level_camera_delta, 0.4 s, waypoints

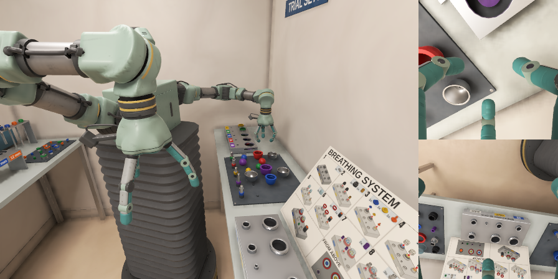R -124 246 355, 0 100 0, 31 0 95, 142, tips 0 -82 147, 71 41 147, -71 41 147. L 291 495 1149, 0 100 0, 7 0 100, 62, tips 0 39 146, 33 -19 146, -34 -19 146. Base. Camera 583, -2 39 92, 100 5 0

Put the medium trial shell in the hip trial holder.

R500500500500500500500 L525502411500491500501t500499500i500500500m501500500 B500500500
